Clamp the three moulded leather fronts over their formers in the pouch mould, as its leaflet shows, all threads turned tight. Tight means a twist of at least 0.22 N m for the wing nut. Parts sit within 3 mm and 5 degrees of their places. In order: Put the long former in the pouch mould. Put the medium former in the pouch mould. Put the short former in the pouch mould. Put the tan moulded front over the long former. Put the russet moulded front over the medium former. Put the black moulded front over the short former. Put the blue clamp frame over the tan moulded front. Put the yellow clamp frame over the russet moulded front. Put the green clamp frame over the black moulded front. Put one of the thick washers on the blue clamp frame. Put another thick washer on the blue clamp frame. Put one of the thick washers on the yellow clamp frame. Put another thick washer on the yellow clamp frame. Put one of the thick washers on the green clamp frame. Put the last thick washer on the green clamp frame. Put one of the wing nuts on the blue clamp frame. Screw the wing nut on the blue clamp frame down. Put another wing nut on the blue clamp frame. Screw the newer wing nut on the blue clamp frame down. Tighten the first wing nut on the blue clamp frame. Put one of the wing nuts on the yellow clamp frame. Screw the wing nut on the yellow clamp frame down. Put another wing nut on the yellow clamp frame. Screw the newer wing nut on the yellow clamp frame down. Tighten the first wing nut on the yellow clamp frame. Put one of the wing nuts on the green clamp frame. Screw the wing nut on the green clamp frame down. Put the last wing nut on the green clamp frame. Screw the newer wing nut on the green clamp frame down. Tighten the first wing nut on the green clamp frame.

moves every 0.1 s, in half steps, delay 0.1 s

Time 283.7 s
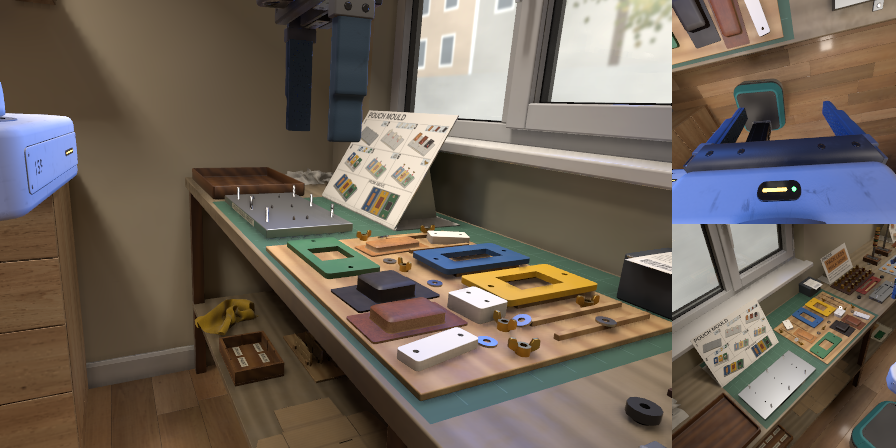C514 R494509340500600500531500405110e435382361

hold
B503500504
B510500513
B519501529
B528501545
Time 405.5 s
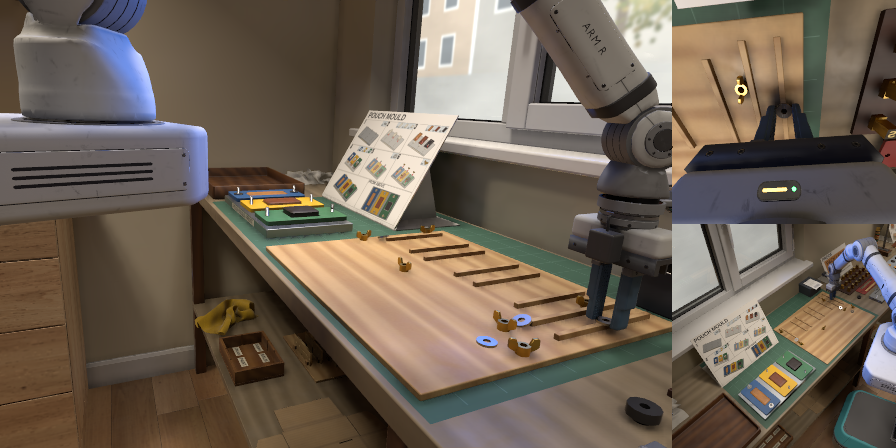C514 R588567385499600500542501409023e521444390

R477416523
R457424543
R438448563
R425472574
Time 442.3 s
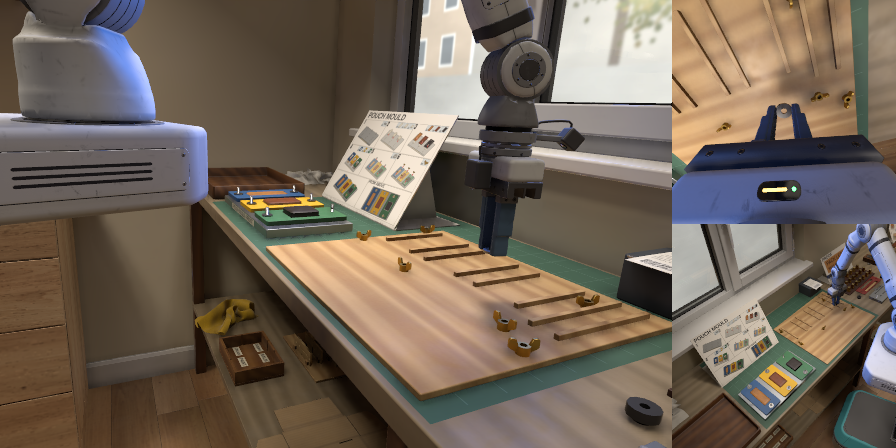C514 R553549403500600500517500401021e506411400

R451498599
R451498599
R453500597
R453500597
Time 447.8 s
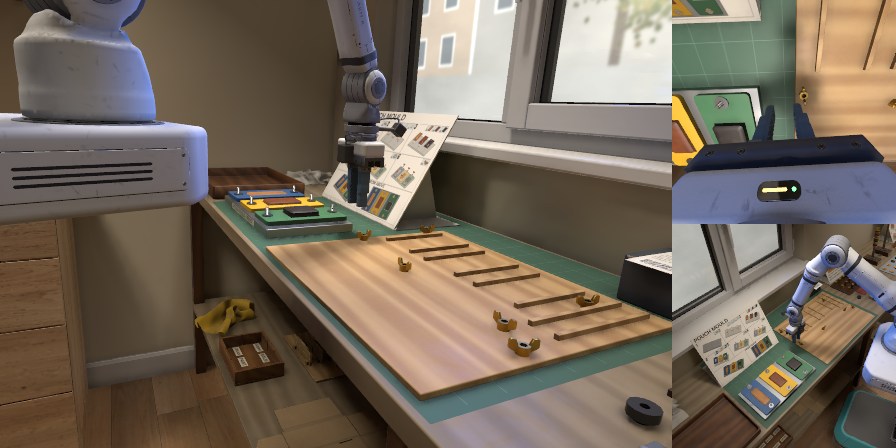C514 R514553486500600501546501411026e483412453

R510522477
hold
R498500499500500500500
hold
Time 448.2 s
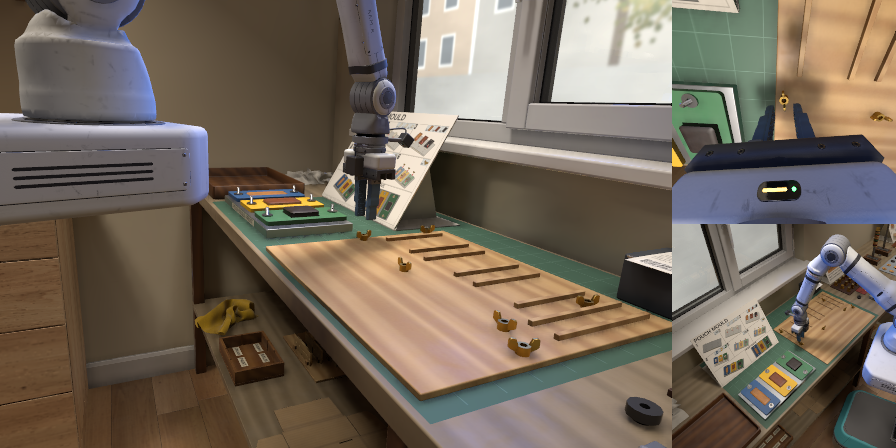C514 R518557477500600500555500416026e487414452

hold
R500518500500498500500
R500536500
R500544500
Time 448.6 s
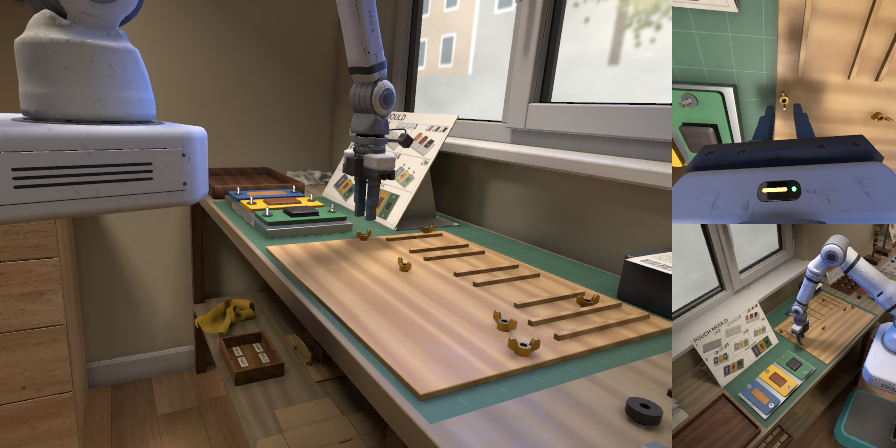C514 R517559477500600500555501417026e488415452

R502538501
R500528500
R500518500
R500510500
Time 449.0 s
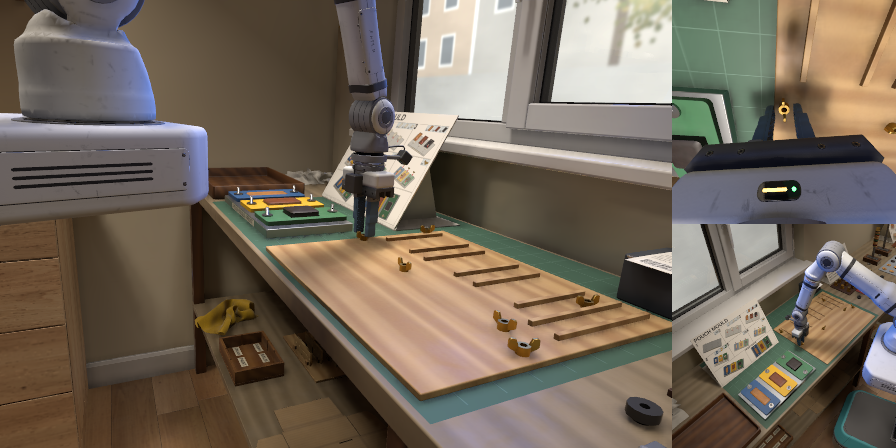C514 R518567477499600500556501417026e491422454

hold
hold
R500498500500500500474
hold
hold
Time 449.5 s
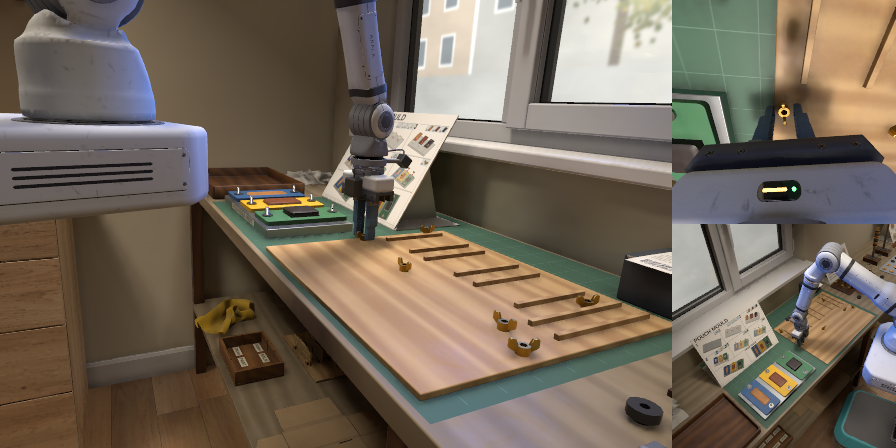C514 R518568477500600500556501417026e491423455

hold
hold
hold
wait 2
R498466499500498500500
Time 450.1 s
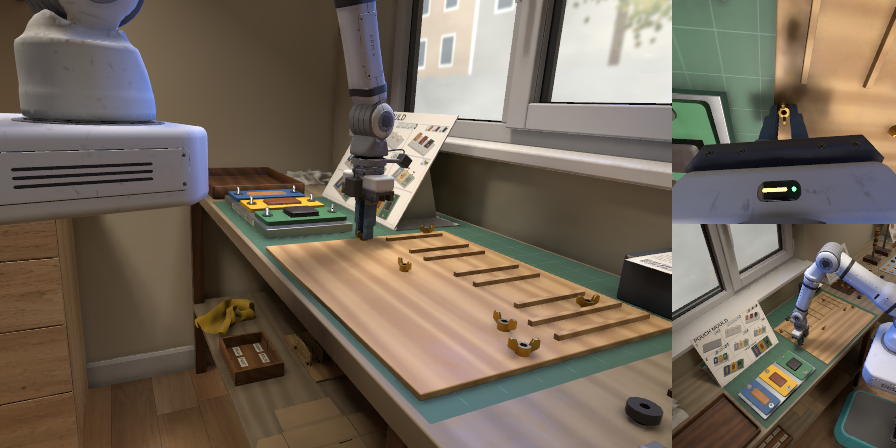C514 R518568477500600500556501417015e491423455

R496432502500494500500
R483408515500486500500
R467410530500478500500
R446428550499474502500
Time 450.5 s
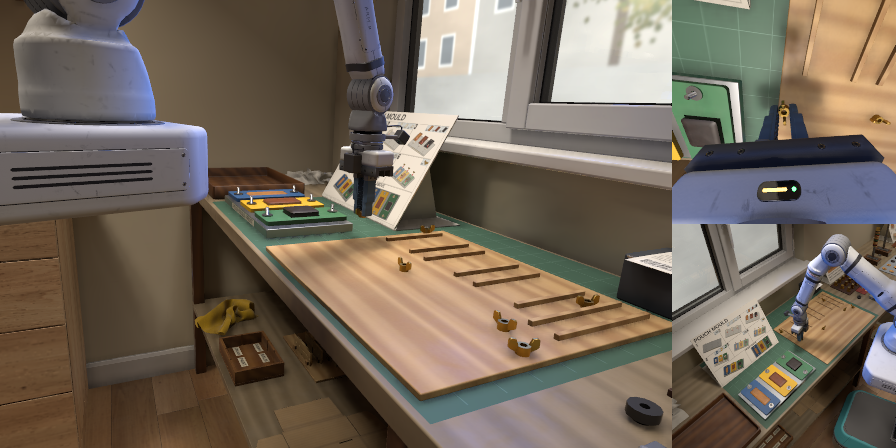C514 R516554479500600501561501421015e486414452

R430454565499472502500
R420478574500472500500
R417492578500472500500
R417498578500472500500
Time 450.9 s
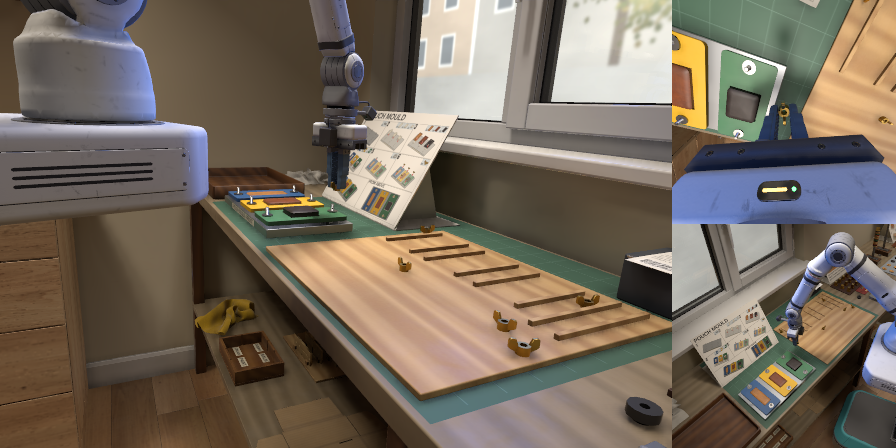C514 R501545493500600500576500435015e473406456

R416500579502472501500
R416500579502474501500
R417500578502474501500
R419500579500472500500
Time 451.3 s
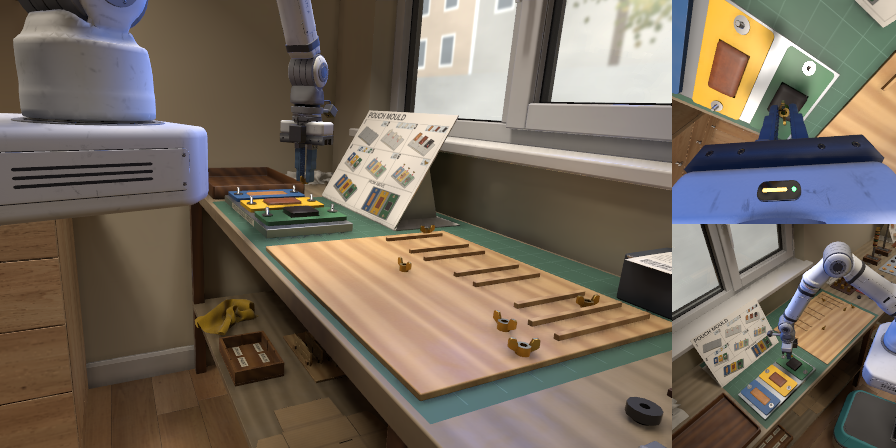C514 R486545508500600500586500449015e462407465

R419500579500472500500
R417500578500474500500
R417498578502474501500
R417498578502472501500
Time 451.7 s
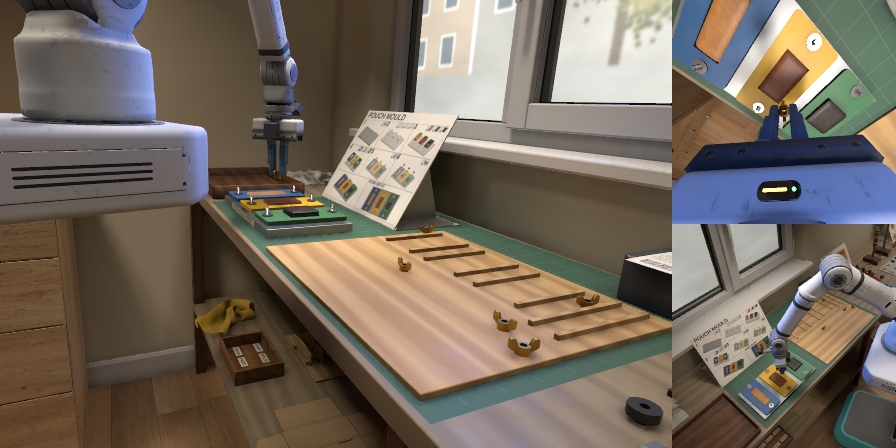C514 R467545527500600499595500469015e450411473

R419498579502472501500
R417500578500472500500
R420500574500474500500
R431504563502480501500
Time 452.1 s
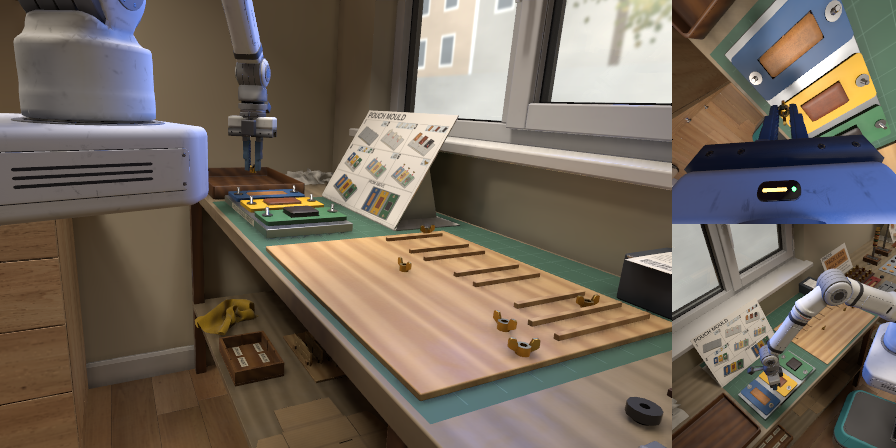C514 R449545543500600499599500490015e440417480

R450504548502486501500
R473502525
hold
R500500500
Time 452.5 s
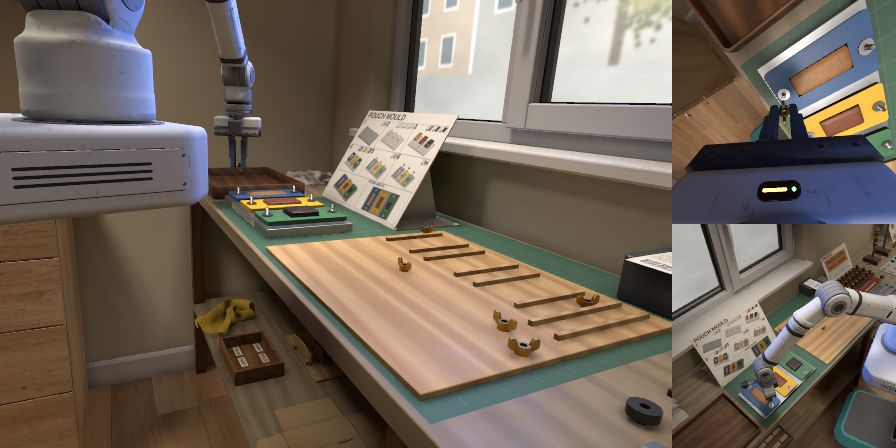C514 R441546552500600500600500498015e433423485

hold
R500502500
R500518500
R500536500
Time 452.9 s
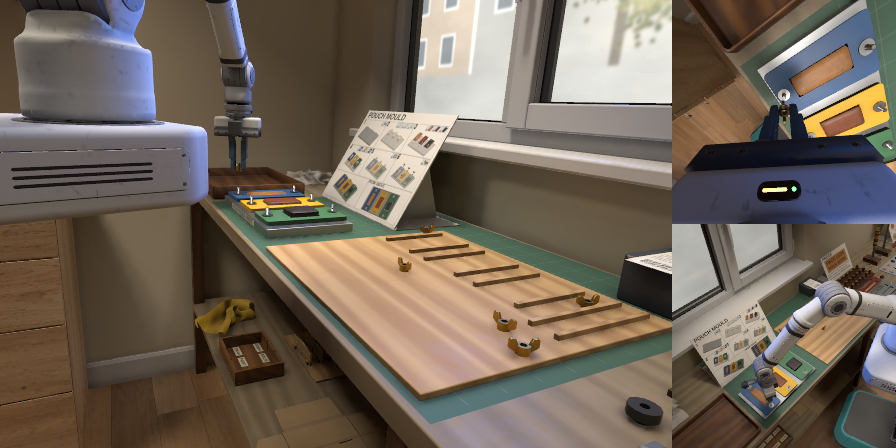C514 R441546552500600500600500498015e433423485

R500548500
R500546500
R500534500
R500522500
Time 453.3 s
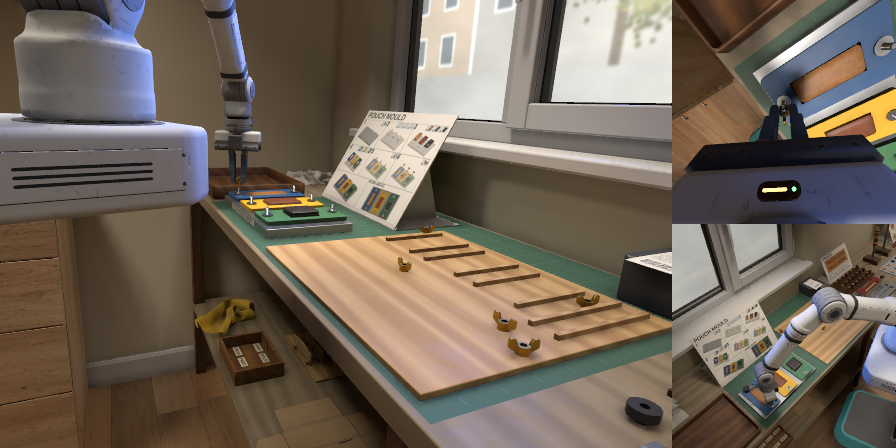C514 R441556551500600500600500498015e434429488

R500520500
R500518500500504500500
R500512500500528500500
R500504500500554500500
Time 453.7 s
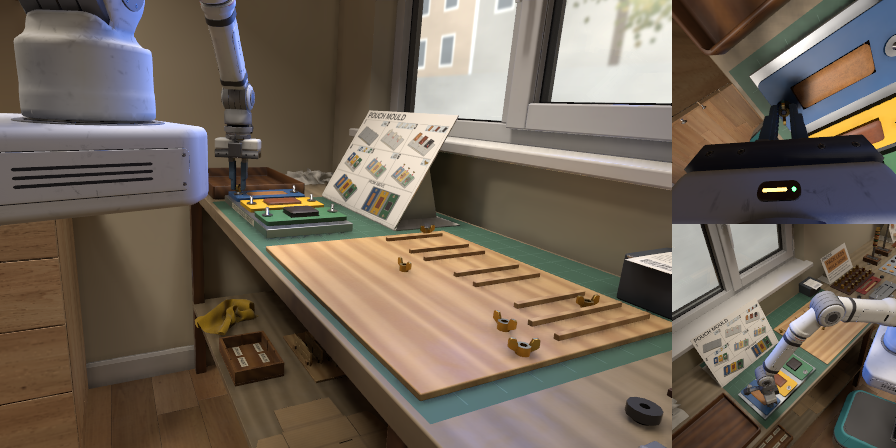C514 R441560552500600500600500497015e434432489

R500502500500570500500
R500502500500568500500
R500502500500544500500
hold
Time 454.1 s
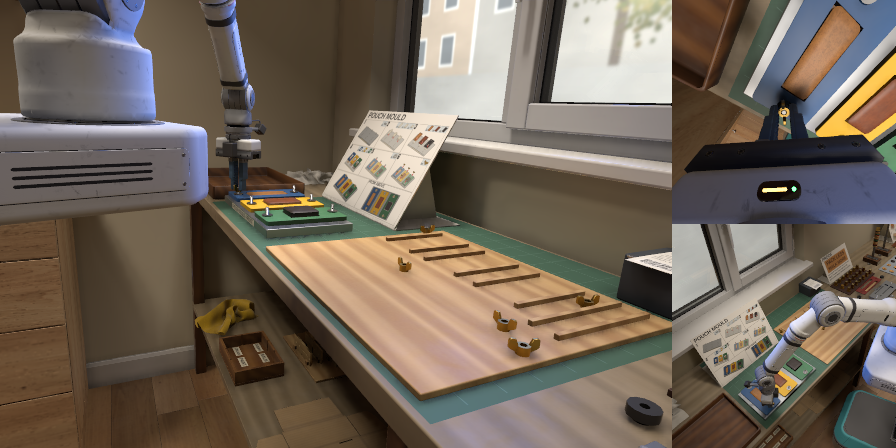C514 R441560552500600500587500451015e434432489

hold
hold
R500502500500500500529
hold
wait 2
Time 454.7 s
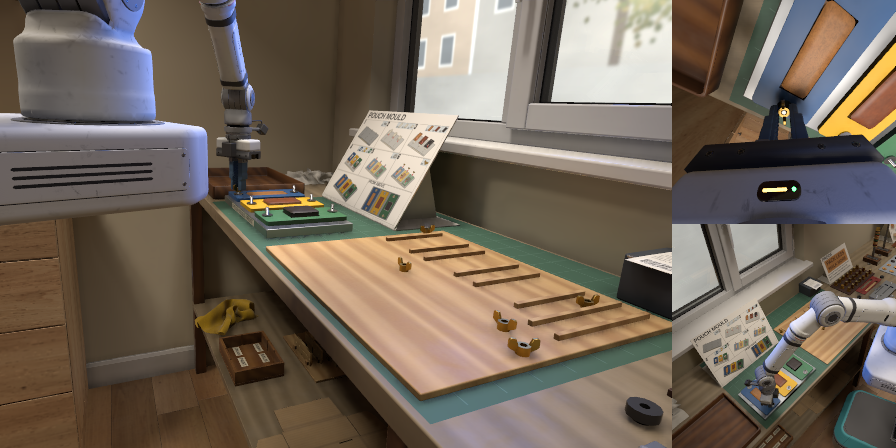C514 R441560552500600500586500449015e434432489

hold
hold
hold
hold
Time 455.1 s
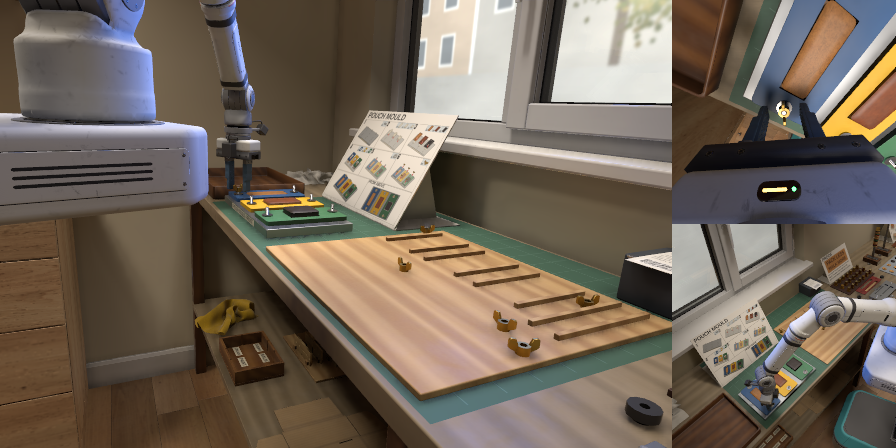C514 R441560552500600500586500449044e434433489

R500498497500492500500
R496492495500476500500
R495488494500462500500
R492488494500458500500
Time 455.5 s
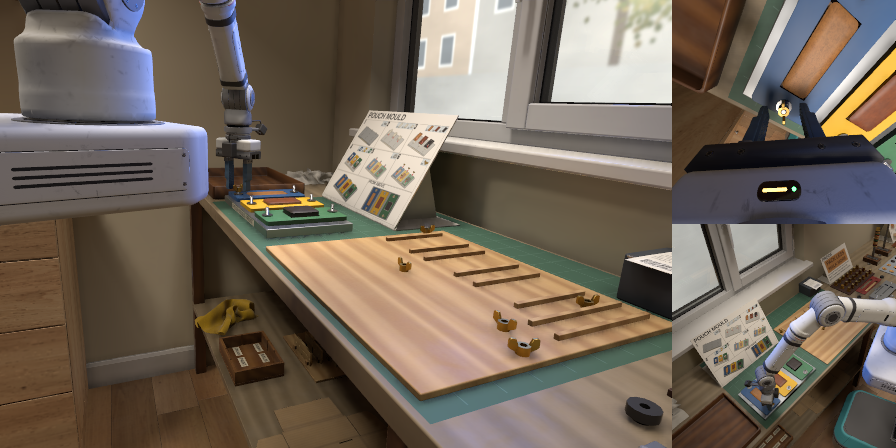C514 R441560551500600500588500452044e434432489

R487490490500460500500
R478494483500460500500
R479498481500470500500
R489500491500486500500
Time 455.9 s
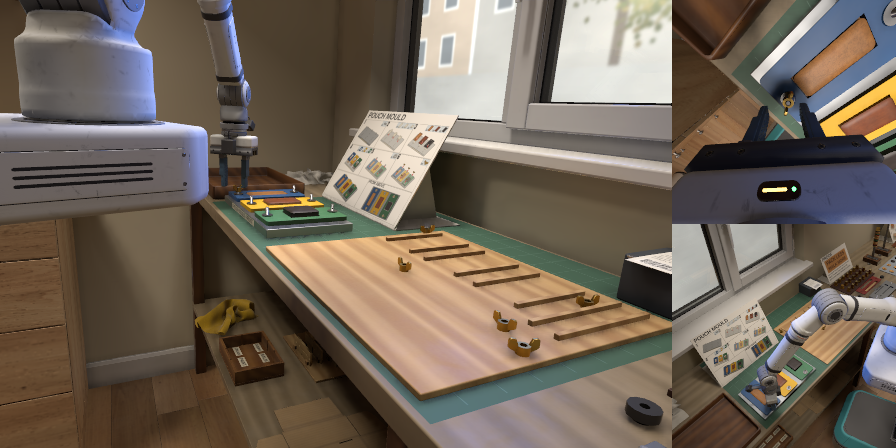C514 R438558549500600500599500484044e432429488

R498500499
hold
hold
R486500495
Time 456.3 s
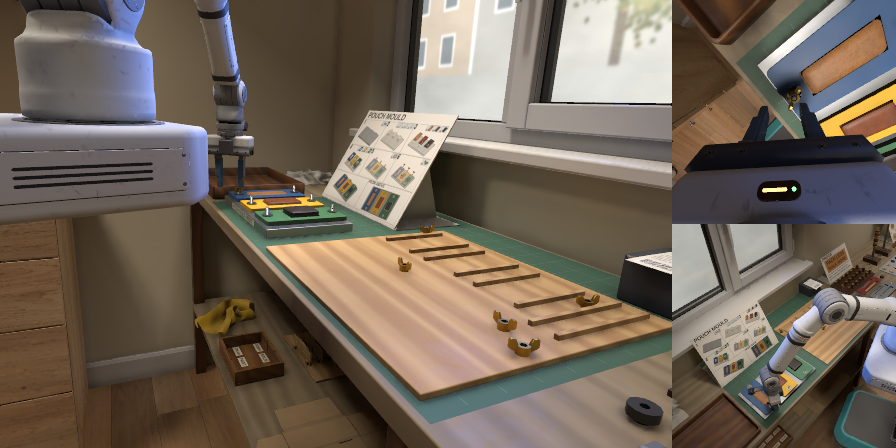C514 R436558548500600500600500490044e431428487

R474500495
R469500504
R474500518
R483500532
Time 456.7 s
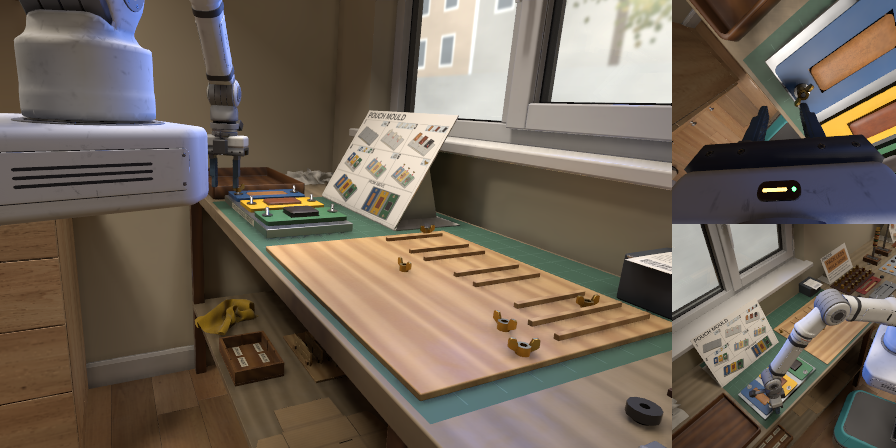C514 R432558548500600500599500490044e429428487

R492500539
R505500539
R517500536
R528500522
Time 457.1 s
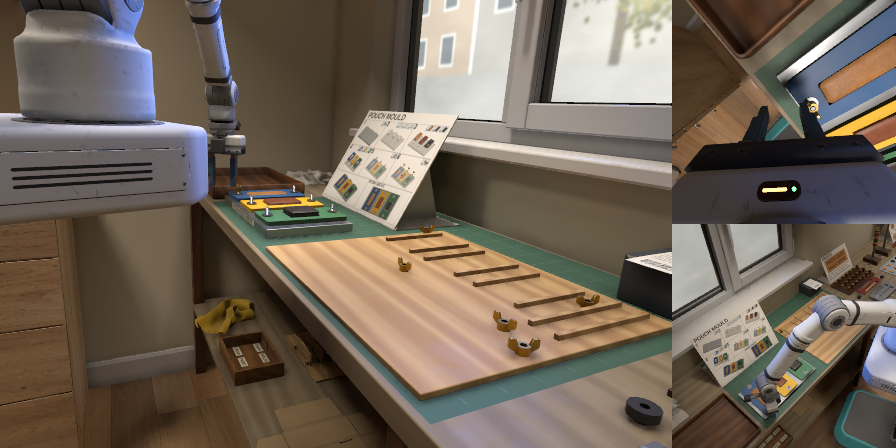C514 R430558554500600499599500489043e428433490

R532500507
R530498490
R527500475
R515500464
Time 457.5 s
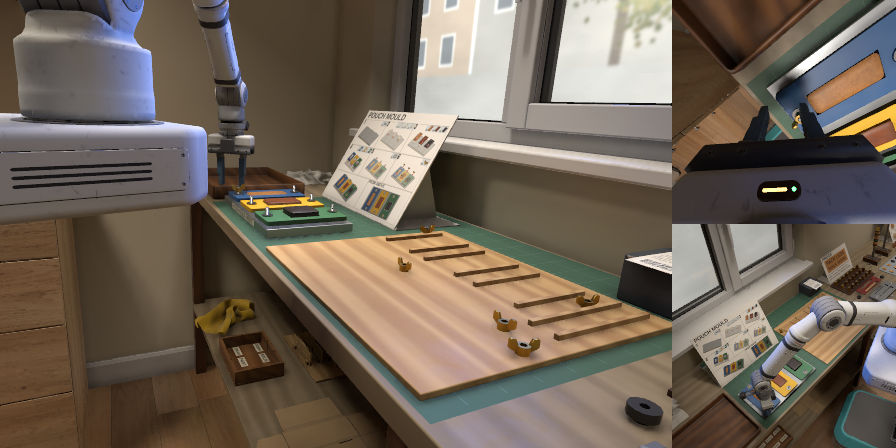C514 R436558557499600500599501490043e431434490

R503500457
R489500459
R477500467
R471500485
